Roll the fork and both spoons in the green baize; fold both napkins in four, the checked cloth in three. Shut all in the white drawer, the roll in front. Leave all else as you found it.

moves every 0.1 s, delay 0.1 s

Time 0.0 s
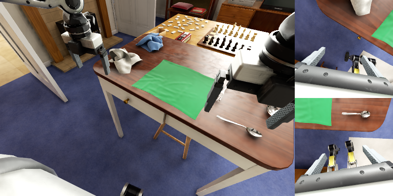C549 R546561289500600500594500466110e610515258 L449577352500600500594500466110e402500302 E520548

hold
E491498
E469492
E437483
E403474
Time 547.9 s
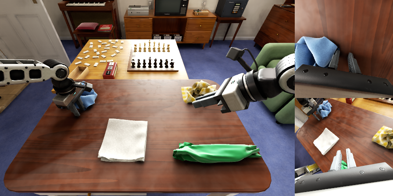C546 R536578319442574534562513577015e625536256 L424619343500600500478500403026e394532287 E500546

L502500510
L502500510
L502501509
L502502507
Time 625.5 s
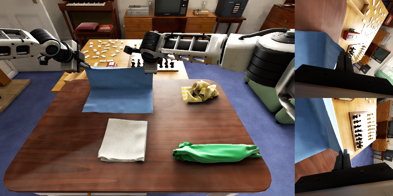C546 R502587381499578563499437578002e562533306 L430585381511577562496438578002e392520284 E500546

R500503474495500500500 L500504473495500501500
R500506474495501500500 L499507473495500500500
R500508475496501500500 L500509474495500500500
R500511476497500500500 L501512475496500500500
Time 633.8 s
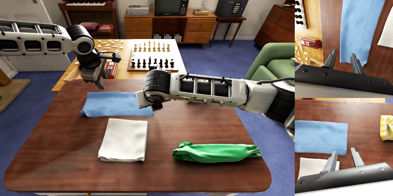C546 R503603341496587549597492522042e576556299 L455592360500595531472530409042e406519295 E500546

R499505501498508505500 L519504508498537513500e522500512
R499505501499508505500 L520505508498537513500
R498504501499508505500 L520505509498537512500
R498504501499507505500 L523507508498534511500
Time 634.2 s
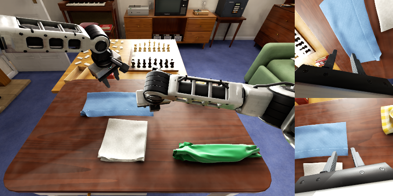C546 R503605341495588547599500510042e575559298 L464594364498596528424517438042e415521300 E500546

R498505501499506504500 L526509507498530510500
R499505501499504503500e499501500 L530511505499525509500
R499505501500502502500 L533514504499521507500
R500504501500501501500 L536516503499517505500e537510509
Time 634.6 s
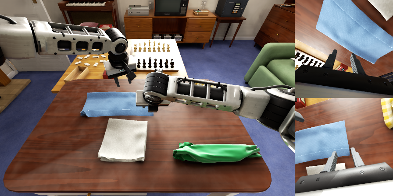C546 R502607341494588547600504504042e575560298 L475598366496596527405505468042e425523304 E500546

R500505501 L539517503499514504500
R499504501 L540517502499512504500
R499505500 L537517502500510503500
R499504500 L531514502500509503500
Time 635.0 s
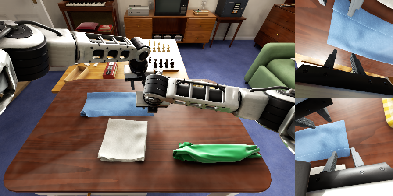C546 R502609342494588547600505503042e575561298 L492605367495597525401498488042e441530306 E500546

R500503500 L525511501500507502500
L517507501500505501500
R500501500 L510504501500503501500
hold
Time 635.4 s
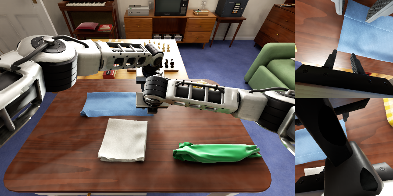C546 R502610342494588547600505503042e574561297 L501610368495597525400495498042e453535306 E500546

hold
L500500500
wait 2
R500502500 L500502501
R500505500 L500506502
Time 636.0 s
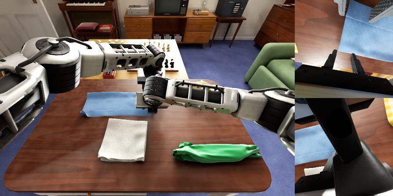C546 R502610342494588547600505503042e574561297 L502610368495597525400495498042e455536305 E500546

R500510500 L500510503
R500513500 L500513504
R499513499 L500514504
R499512499 L500513503
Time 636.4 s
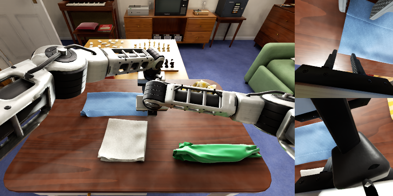C546 R501615342494588547600505503042e574564296 L502615370495597525400495498042e458541304 E500546

R500510500 L500510502
R500507500 L500508501
R500505500 L501505501
R500503500 L500503500
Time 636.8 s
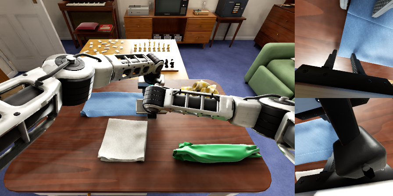C546 R501618342494588547600505503042e574565296 L502619370495597525400495498042e460543304 E500546

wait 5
R500502500 L499502500
hold
R499502500
hold
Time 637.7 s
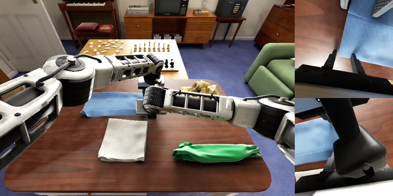C546 R501618342494588547600505503042e573565296 L502619370495597526400496498042e460544304 E500546

hold
R499502500500500500497 L499502500500500500497
hold
hold
R500502500500500500497
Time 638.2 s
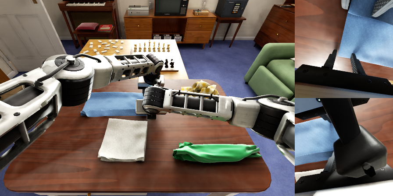C546 R501618342495588547600504503039e573565296 L502619370496596526400496499042e460544304 E500546

hold
R500502500499500500497
L499502500500500501497
R500502500500500500497
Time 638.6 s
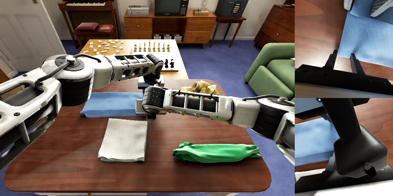C546 R501618342494588547600505503033e573565296 L502619370495596526400496499036e460544304 E500546

L499502500499500500497
R501502500500500500497
L499502500500500500497
R501502500499500499497
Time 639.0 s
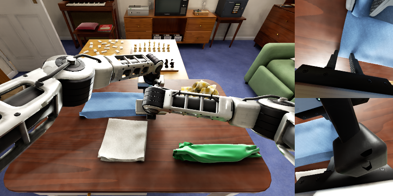C546 R501618342494588547600505503028e573566296 L502619370496597525400496499031e460544304 E500546

L499502500500500501497
R501502500500500499497
L500502500500500500497
R501502500499500500497
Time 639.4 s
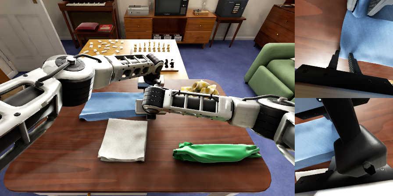C546 R501618342494588547600505503022e573566296 L501619370495597526400495499026e460544304 E500546

L500502500500499500497
R501502500500500499497
L500502500500500500497
R501502500500500500497
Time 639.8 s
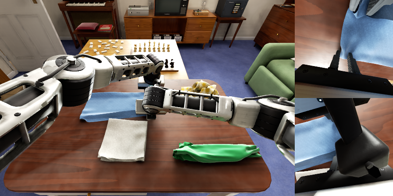C546 R501618342494588547600505503017e573566296 L502619370495596526400495498021e460544304 E500546

L499502500499500500497
R501502500499500500497
L500502500500500500497
R501502500500500499497
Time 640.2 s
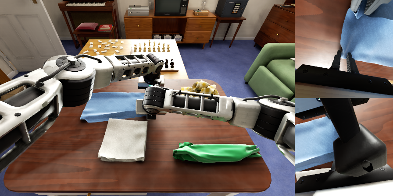C546 R501618342494588547600505503012e573566296 L501619370495597525400495498016e460544304 E500546

L499502500500500500497
R500502500499500499497
L500502500500500500497
R500502500500500500497
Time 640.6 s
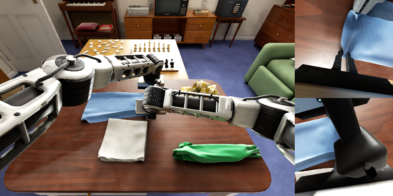C546 R501618342495588547600504503002e573565296 L501619370495597526400495499011e460544304 E500546

L500502500500500500497
hold
R500502500499500500506
hold
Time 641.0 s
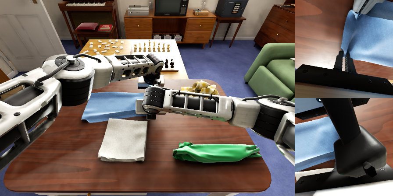C546 R501618342494588547600505503002e573566296 L501619370495596526400495498009e460544304 E500546

hold
hold
hold
hold
L501501500
hold
hold
L500501500
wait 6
L500501501500500499497
hold
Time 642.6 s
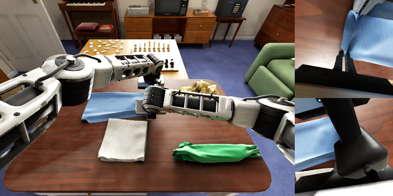C546 R501618342494588547600505503002e573565296 L501619370495596526400495499008e460544304 E500546

L500501500
hold
hold
hold
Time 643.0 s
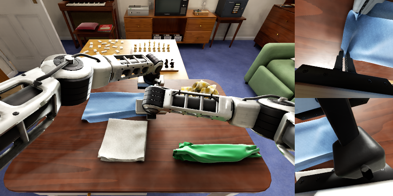C546 R501618342494588547600505503002e573565296 L501619370495596526400496498008e459543304 E500546

hold
R500501500 L500499500
R500499500 L500498500
R499495500 L498495501
R498491500 L497491500e496490503
R497489499 L497489500
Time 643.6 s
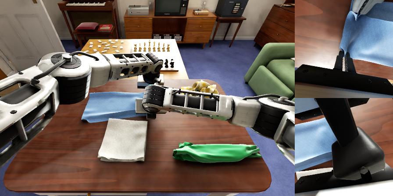C546 R501617342494588547600505503002e573565296 L501617370495597526400496499008e458541304 E500546

R496489499 L497489500
R495487500 L495489499
R493485500e495492506 L493486499
R492484499e493491507 L491484499
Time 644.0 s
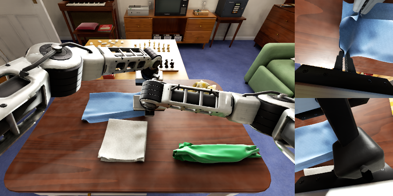C546 R498611341494588547600505503002e571562298 L499612370496596526400496499008e454537306 E500546

R491484499 L491483500
R490484499 L491484500
R491485500 L491486499
R494489500 L493489499
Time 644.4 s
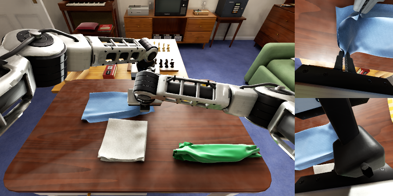C546 R495605341494588547600505503002e569560299 L495605370496596526400496499008e449533306 E500546

R495493500 L496493500
R498496500 L498496500
hold
hold
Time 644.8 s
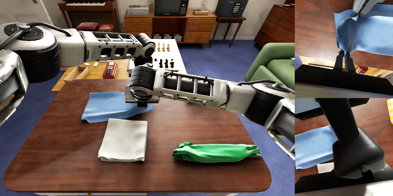C546 R493602341494588546600505503002e567558300 L494602369496597526400496499008e446531306 E500546

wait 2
R501503500 L501503500
R503505500 L503506501
R505508501 L504510501
R506511502 L505513501
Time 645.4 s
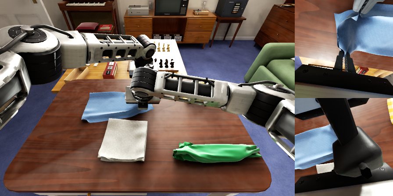C546 R494603341494588547600505503002e567559300 L494604370495597526400496498008e447532306 E500546

R507513502 L506514501
R507512501 L507514501e513507499
R505509501 L505511501
R503506501 L503507500500500500500
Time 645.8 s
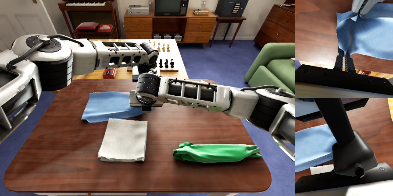C546 R497608342494588547600505503002e570561299 L497610370495597526400496499008e451535306 E500546

L501503500
R501501500
hold
hold
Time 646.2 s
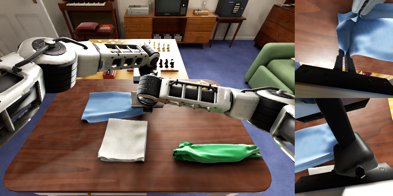C546 R498609342494588547600505503002e571562298 L497611370495597526400496498008e453536306 E500546

L500500500500500500528
hold
hold
hold
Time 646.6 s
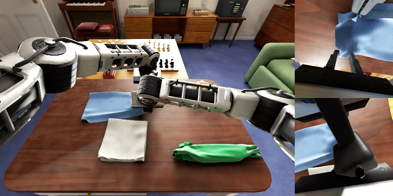C546 R498609342494588547600505503002e571562298 L497611370495597526400496498036e453536306 E500546

hold
hold
L500497500
L500493501
L499487501
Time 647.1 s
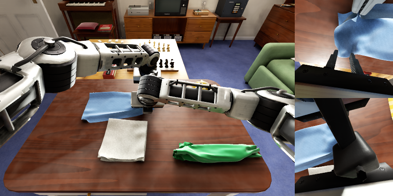C546 R498609342494588547600505503002e571562298 L497610370495597526400496499036e453536306 E500546

L497483501500499500500
L492481499500497499500
L485480498499495499500
L475481496499492498500
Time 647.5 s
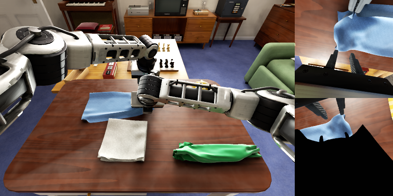C546 R498609342494588547600505503002e571562298 L494602370495597525400496494036e448530306 E500546

L468484494498489497500
L462487492498487496500e462484497
L460488492498486496500e462483494
L461490491498486496500
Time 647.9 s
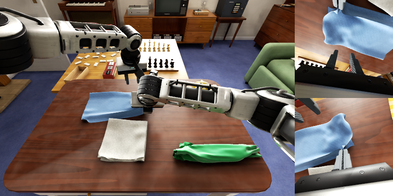C546 R498609342494588547600505503002e571562298 L478595367496597522403501476036e431523305 E500546

L465494489498485496500
L470499488498484497500
L475501487497484498500
L478505486497483498500
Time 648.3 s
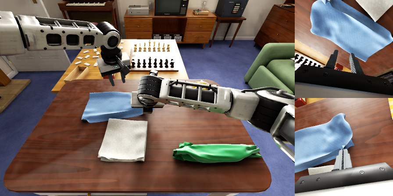C546 R498609342494588547600505503002e571562298 L465594362496598519411505454036e419521302 E500546

L480507485497483498500
L481508485497483498500
L481508485497482498500e485499493
L481508484497482498500e485497492
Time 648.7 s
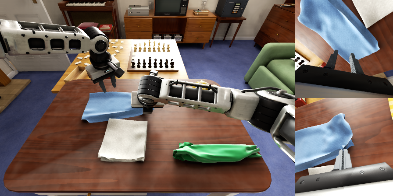C546 R498609342494588547600505503002e571562298 L456598355495599513427505432036e411522298 E500546

L482507485498483498500
L482508485498483498500
L481508485497482498500
L481508485497482498500
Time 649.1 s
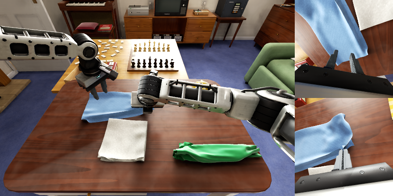C546 R498609342494588547600505503002e571562298 L449600349495599510444505417036e406521295 E500546

L482507485497483498500
L482507485498483498500
L482508485498483497500
L481508485497482497500
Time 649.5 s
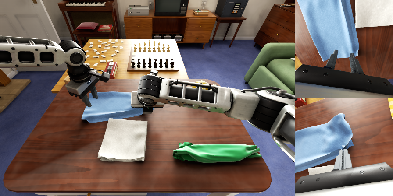C546 R498609342494588547600505503002e571562298 L441603343497600505468504405036e399523291 E500546

L482507485497483498500e486500488
L484507486498485499500
L486506489498487499500
L490504492498490499500
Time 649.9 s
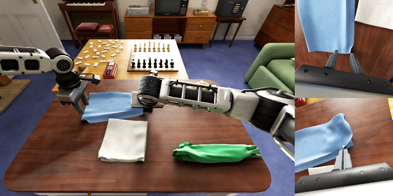C546 R498610342494588547600505503002e571562298 L434607337499600501492501400036e392524286 E500546

L494502495499494499500
hold
L499501499
L500500500500500500500
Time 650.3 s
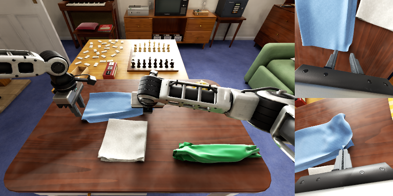C546 R498610342494588547600505503002e571562298 L432608335500600500500500400036e390525283 E500546

L500500500
L500500500
L500502499
L500506498
L501510497
